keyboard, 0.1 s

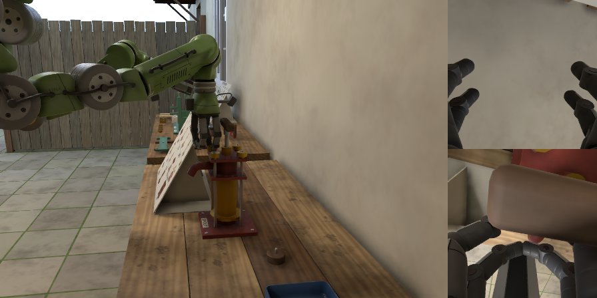R -52 253 993, -1 100 0, 38 0 -92, 18, tips 19 -17 145, 18 17 145, -18 5 140, -18 -5 140. L -85 113 1192, 80 41 43, -47 0 88, 102, tips 19 59 146, 18 -59 147, -18 -59 147, -18 58 147. Base. Camera 482, 0 25 97, 100 0 0

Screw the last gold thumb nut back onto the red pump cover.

R> w1 e4 x15 thumb -1 2 0 index 0 -1 -1 middle 0 -1 0 ring 0 1 0
